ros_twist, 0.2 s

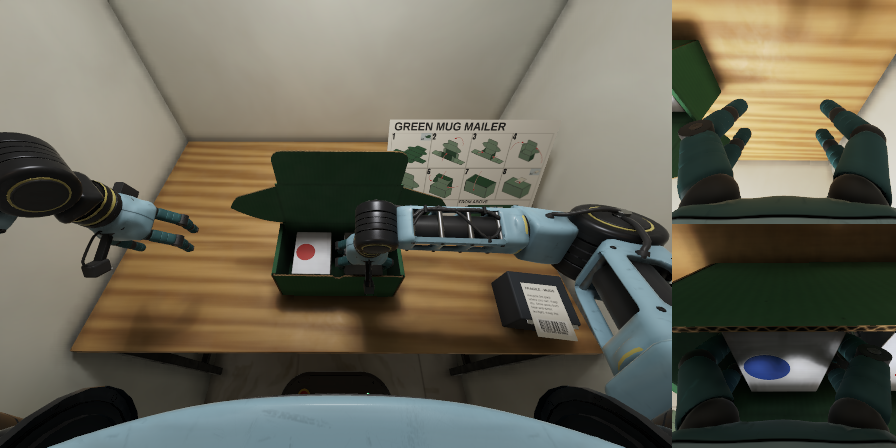R 400 -62 860, 26 0 -97, 1 100 0, 81, tips 18 -49 131, 19 49 131, -19 49 131, -19 -49 131. L 377 325 991, 27 -1 -96, 1 100 0, 75, tips 19 45 131, 19 -46 131, -19 -47 132, -19 46 131. Base. Head 0 54. Camera 126 1 1385, 58 0 -81, 0 -100 0

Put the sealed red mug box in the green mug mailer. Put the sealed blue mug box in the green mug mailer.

right_twist: {linear: {x: 0.000, y: 0.000, z: 0.000}, angular: {x: 0.00, y: 0.00, z: 0.00}}
right_gripper: {position: 0.093}
right_thumb: {thumb_x: 0.000, thumb_y: -0.038, thumb_z: 0.000}
right_index: {index_x: 0.000, index_y: 0.037, index_z: -0.001}
right_middle: {middle_x: 0.000, middle_y: 0.038, middle_z: -0.001}
right_ring: {ring_x: 0.000, ring_y: -0.037, ring_z: -0.001}
left_twist: {linear: {x: 0.000, y: 0.000, z: 0.000}, angular: {x: 0.00, y: 0.00, z: 0.00}}
left_gripper: {position: 0.056}
left_thumb: {thumb_x: 0.000, thumb_y: -0.042, thumb_z: 0.000}
left_index: {index_x: 0.000, index_y: 0.046, index_z: 0.000}
left_middle: {middle_x: 0.000, middle_y: 0.040, middle_z: 0.000}
left_ring: {ring_x: 0.000, ring_y: -0.044, ring_z: 0.000}
cmd_vel: {linear: {x: 0.000, y: 0.000}, angular: {z: 0.00}}
head: {pan: 0.00, tilt: 0.00}
